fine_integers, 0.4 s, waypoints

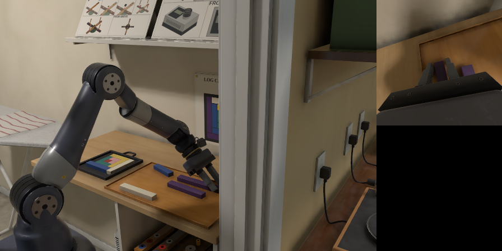R 538 -266 28, 1 -71 -71, -100 -1 0, 33. Base. Camera -360 -835 591, 76 57 -31, 60 -80 -3
53783,-26580,2832,17670,-17548,7389,3306,0,0,0

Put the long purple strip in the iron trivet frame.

53752,-26655,2811,17670,-17548,7385,1287,1,-5,-1
